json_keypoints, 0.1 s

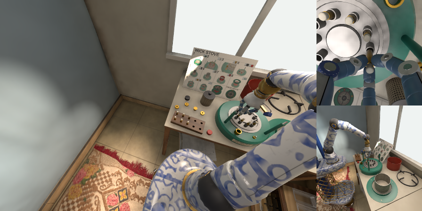R 498 -173 942, 0 -1 -100, 6 100 -1, 7, tips 0 -11 146, 11 6 146, -9 5 146. Base. Camera -5 173 1519, 55 18 -81, 32 -95 0
{"arm": {"points": [498.6, -171.8, 1061.8, 497.5, -186.2, 942.0, 499.1, -159.6, 941.7], "thumb": [0.0, -11.1, 146.1], "index": [11.1, 5.6, 146.2], "middle": [-9.0, 5.2, 146.3]}, "base": [0.0, 0.0, 0.000]}

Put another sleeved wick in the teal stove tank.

{"arm": {"points": [497.8, -171.0, 1060.2, 496.8, -182.0, 940.3, 498.1, -162.1, 940.1], "thumb": [0.0, -1.9, 141.7], "index": [-1.2, -2.1, 139.1], "middle": [4.7, -1.0, 138.3]}, "base": [0.0, 0.3, 0.000]}
